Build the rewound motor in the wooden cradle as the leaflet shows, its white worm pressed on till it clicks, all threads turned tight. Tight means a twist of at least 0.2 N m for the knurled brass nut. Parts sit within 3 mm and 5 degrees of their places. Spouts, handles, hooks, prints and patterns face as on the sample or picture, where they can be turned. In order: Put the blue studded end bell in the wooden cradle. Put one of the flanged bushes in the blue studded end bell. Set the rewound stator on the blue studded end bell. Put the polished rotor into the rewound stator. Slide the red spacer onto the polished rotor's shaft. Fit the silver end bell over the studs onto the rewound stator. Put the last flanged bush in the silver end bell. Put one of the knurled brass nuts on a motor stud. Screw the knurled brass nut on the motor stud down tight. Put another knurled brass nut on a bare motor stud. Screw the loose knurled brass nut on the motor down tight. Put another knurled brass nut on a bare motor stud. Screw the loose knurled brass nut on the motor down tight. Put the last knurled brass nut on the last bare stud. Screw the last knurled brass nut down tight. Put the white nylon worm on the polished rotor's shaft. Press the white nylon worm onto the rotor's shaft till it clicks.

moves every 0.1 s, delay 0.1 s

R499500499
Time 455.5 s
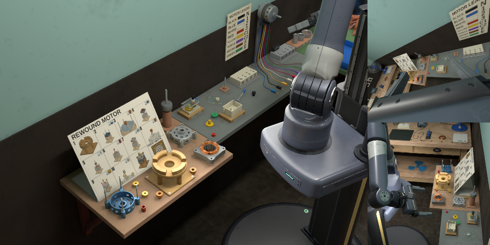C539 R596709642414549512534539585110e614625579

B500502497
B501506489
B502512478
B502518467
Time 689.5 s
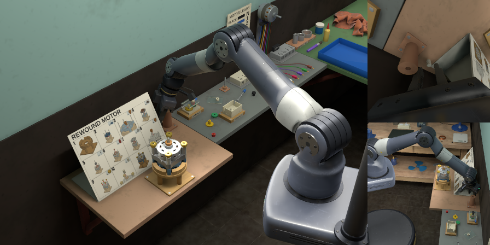C539 R477789611466594492521499402029e538680565

hold
hold
hold
R499503499
R498508498
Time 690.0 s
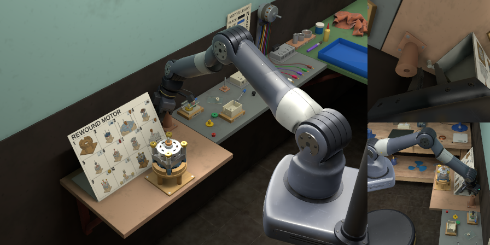C539 R476789611466594492521499402029e538680565

R497511498
R496511498
R496509498
R497507498
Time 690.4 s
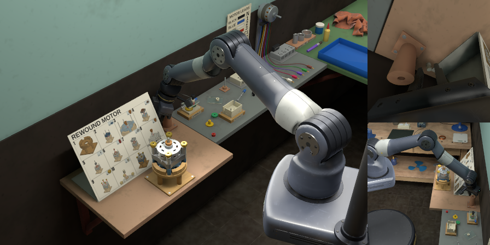C539 R475794611466594492521499402029e536685566

R497505499
R497504499
hold
R500500499
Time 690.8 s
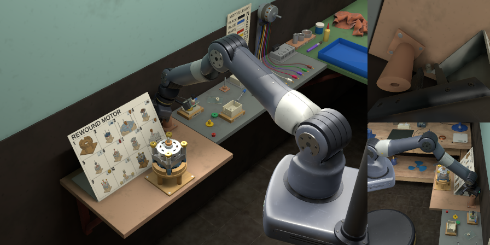C539 R473797610466594492521499402029e535687566

R501499500500500501477
hold
hold
R501499499
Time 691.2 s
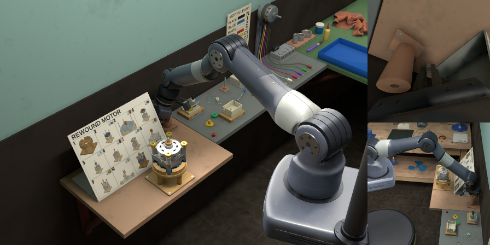C539 R473797610465593492521499402013e535687566

hold
hold
hold
R503494500
R507488501
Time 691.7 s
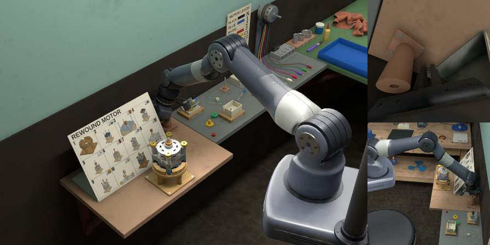C539 R473796610465593492521499402012e535687566

R510479502
R511472501
R514464499
R518459495500501500500
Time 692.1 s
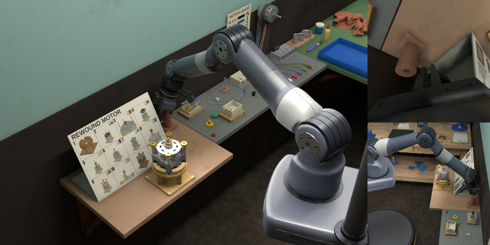C539 R478784611465593492521499402012e540675564

R521458488500504500500
R523460480500507499500
R522464472500509499500
R520466465500509500500
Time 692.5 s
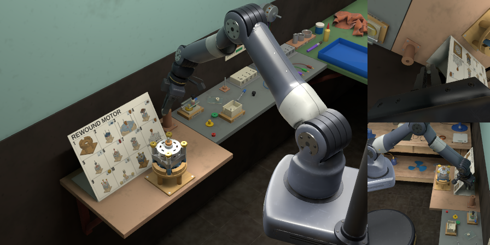C539 R488767603465593496511500401012e547655556

R514471460499509500500
R509476455499510500500
R504480452500510500500
R502482451500509500500
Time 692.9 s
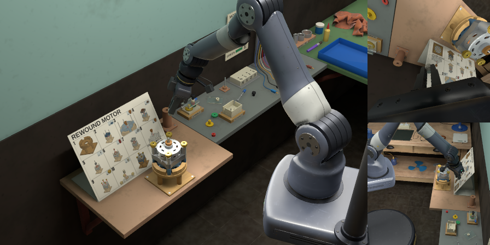C539 R492756584464593501496500400012e552639541

R500485449499509500500
R498487449499509500500
R498489451500508500500
R499492454500508500500
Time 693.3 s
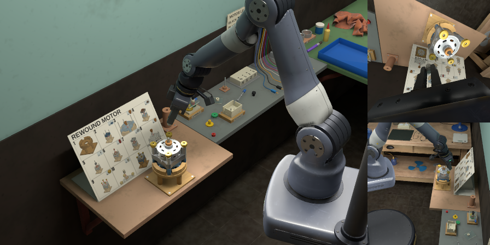C539 R492750562465593506482500402012e556630526

R499497465499508500500
R499502478499506501500
R500503489
R500502497500501500500
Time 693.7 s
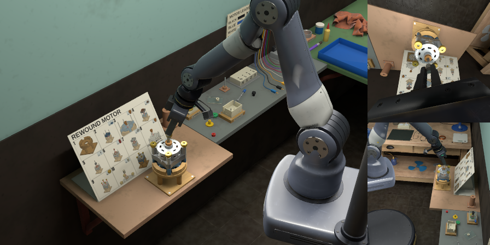C539 R492750551465593509474500403012e556628520

hold
R501500500
hold
hold
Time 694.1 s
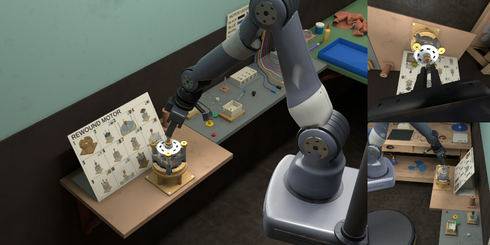C539 R492751551465593509474500404012e556628520

R500501501
R501503501
R501504501
R501504500
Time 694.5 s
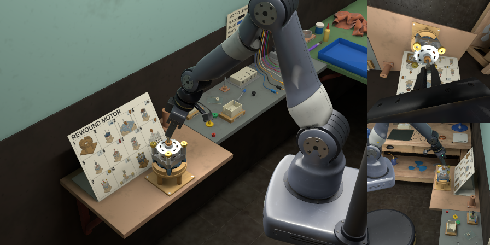C539 R492752551465593509474500404012e555629520

R500504500
R501504500
R501503500
hold
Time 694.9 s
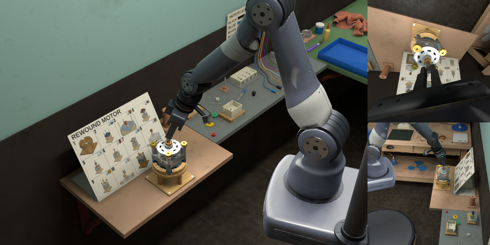C539 R492754551465593509474500404012e554629521

R500500500
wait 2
R501503500
R501506500
R501505500
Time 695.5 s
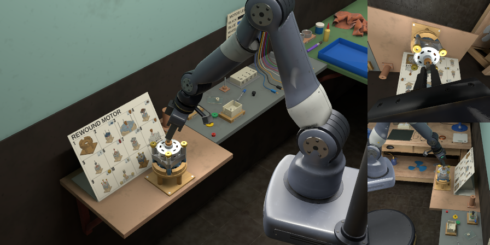C539 R492755551465593509474500404012e553630521

R501503500
hold
hold
R500501500500500500512
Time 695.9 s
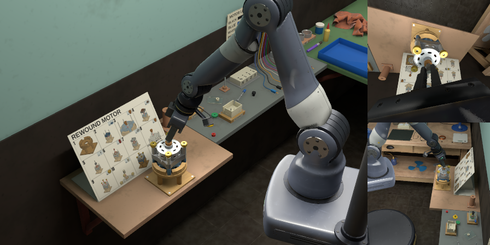C539 R492755551465593509474500404012e553630522

hold
hold
hold
hold
